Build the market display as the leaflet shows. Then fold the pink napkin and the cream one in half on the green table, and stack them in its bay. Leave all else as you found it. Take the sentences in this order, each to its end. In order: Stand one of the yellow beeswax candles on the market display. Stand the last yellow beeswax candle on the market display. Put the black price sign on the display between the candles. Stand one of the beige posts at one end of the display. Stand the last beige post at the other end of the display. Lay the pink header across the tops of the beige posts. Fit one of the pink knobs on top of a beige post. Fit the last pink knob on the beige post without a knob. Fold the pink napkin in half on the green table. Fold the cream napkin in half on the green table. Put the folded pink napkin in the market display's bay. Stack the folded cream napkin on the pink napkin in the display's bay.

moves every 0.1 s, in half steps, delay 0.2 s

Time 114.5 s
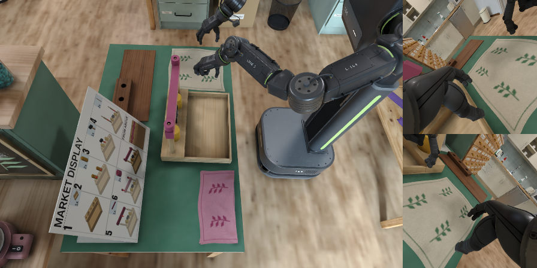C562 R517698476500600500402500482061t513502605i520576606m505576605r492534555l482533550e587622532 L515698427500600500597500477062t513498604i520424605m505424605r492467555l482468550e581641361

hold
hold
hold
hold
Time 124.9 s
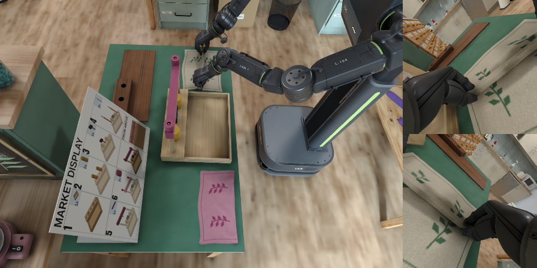C562 R510718477500600500400500502000t513531605i522542605m506542606r492534556l482533550e583637520 L509719429500600500600500498000t512468605i521459605m506457606r492466555l482468549e583652376

R498456499500500512500m499491496r500500497l501500498 L497456501500500512500t501484494i497507498m499508496r500500498l501500498
R498452499500500512500l501500498 L499452502500500512500t502483494i497508497m499508496
R503464499r500500498 L501464498r500500498l500500498
Rt502517494i498492497r500500498l500500498 Lr500500498l501500498
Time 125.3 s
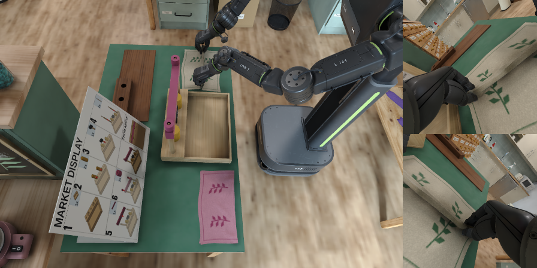C562 R509715477496600500400496502000t512531605i520541605m506542606r492534553l483533548e584634523 L508715429496600500600504498000t513468605i520459605m507458606r492466554l482467548e583651373

Rr500500498l500500498 Lr500500498
Rr500500498 Lm499508496r500500498l500500498
Rr500500498l500500498 Lr500500498l500500498
Rr500500498 Lr500500498
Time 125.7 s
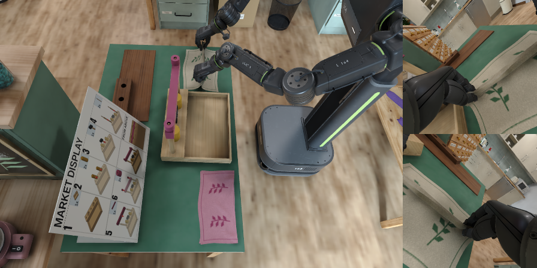C562 R509711477493600500400493502000t512531605i521541605m506542606r492533551l483533546e584633524 L508711429494600500600506498000t512468605i520459605m506458606r492466551l483467546e583651372

R500494500501500503500l500501498 L500492500501500503500r500500498l500499498
R496478500500500509500r499501499 L496476500500500509500r500499498e496488495
R491456500499500518500 L491456500501500519500
R487430499500500530500l500501499 L487432499500502530500l500499499
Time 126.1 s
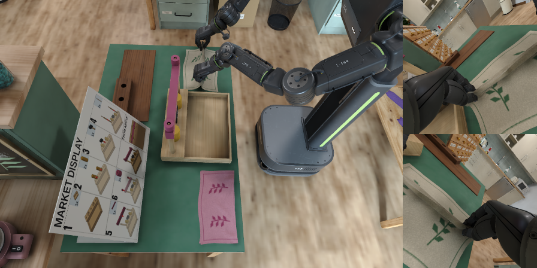C562 R509711477492600501400492502000t512531605i521541605m505542606r492533549l482534544e584633524 L508711429492600500600508498000t512468605i520459605m506458606r492466549l482466544e583650372

R482412499500500537500r500501499 L484414500500502537500r499499499
R479402500500500541500e510480528 L479402500500500541500
R478400499499502543500r500501499l500501500e506480522 L479400500501500544500l500499500
R482410499499502543500r500501499 L481410501501500544500r500499499
